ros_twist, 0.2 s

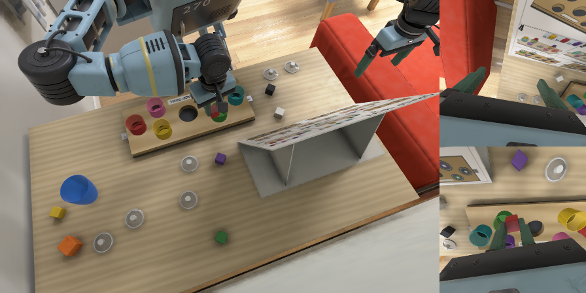R 417 -156 105, 0 -1 -100, 3 -100 1, 26. L 561 276 193, 0 -1 -100, -15 -99 1, 110. Base. Camera 784 -329 732, -37 19 -91, 48 88 -1

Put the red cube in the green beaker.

right_twist: {linear: {x: -0.058, y: 0.093, z: 0.004}, angular: {x: 0.02, y: 0.00, z: 0.32}}
right_gripper: {position: 0.000}
left_twist: {linear: {x: 0.000, y: 0.000, z: 0.000}, angular: {x: 0.00, y: 0.00, z: 0.00}}
left_gripper: {position: 0.110}
cmd_vel: {linear: {x: 0.000, y: 0.000}, angular: {z: 0.00}}
